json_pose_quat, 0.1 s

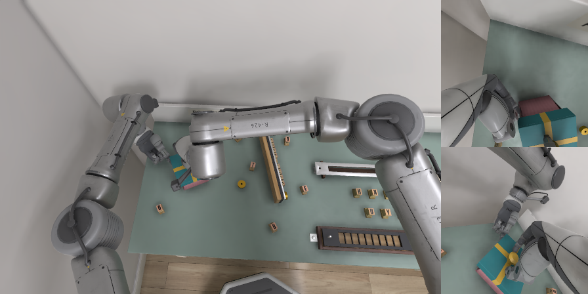R 634 138 100, -1 0 -100, 94 33 -1, 21, tips 14 25 134, 16 77 135, 7 47 80, -11 44 71. L 683 198 42, -76 -50 -41, -34 -22 91, 0, tips 22 -47 87, 19 -52 134, 7 -47 80, -11 -44 72. Base. Camera 323 110 784, 45 -10 -89, -24 -97 -1
{"right": {"position": [0.634, 0.138, 0.100], "rotation": [0.002, -0.579, -0.815, 0.003], "gripper": 0.021, "thumb": [0.014, 0.025, 0.134], "index": [0.016, 0.077, 0.135], "middle": [0.007, 0.047, 0.080], "ring": [-0.011, 0.044, 0.071]}, "left": {"position": [0.683, 0.198, 0.042], "rotation": [0.479, 0.737, -0.400, -0.258], "gripper": 0.000, "thumb": [0.022, -0.047, 0.087], "index": [0.019, -0.052, 0.134], "middle": [0.007, -0.047, 0.080], "ring": [-0.011, -0.044, 0.072]}, "base": [0.000, 0.000, 0.000]}

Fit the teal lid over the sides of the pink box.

{"right": {"position": [0.637, 0.139, 0.100], "middle": [0.007, 0.047, 0.079]}, "left": {"thumb": [0.022, -0.048, 0.087], "index": [0.018, -0.052, 0.134], "middle": [0.007, -0.047, 0.081], "ring": [-0.010, -0.044, 0.072]}}
